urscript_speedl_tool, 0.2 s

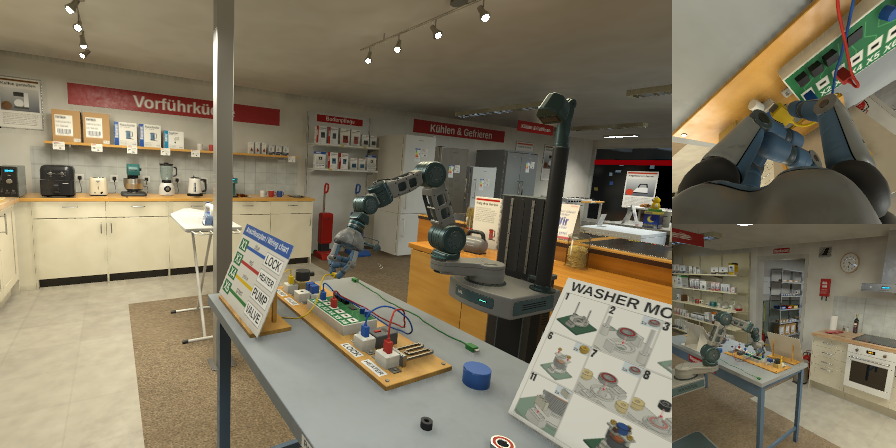R 17 354 1261, -36 88 -31, -68 -48 -55, 0, tips 0 21 129, 20 0 157, 0 -19 96, -13 0 154. Base. Camera 467, 1 15 99, 100 -5 0

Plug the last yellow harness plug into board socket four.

speedl(in_tool([0.036, -0.220, -0.012, 0.05, -0.65, 1.28]), a=5)
rq_move(255)
set_thumb([0.000, 0.000, 0.000])
set_index([0.000, 0.000, 0.000])
set_middle([0.000, 0.000, 0.000])
set_ring([0.000, 0.000, 0.000])
set_base([0.000, 0.000, 0.00])
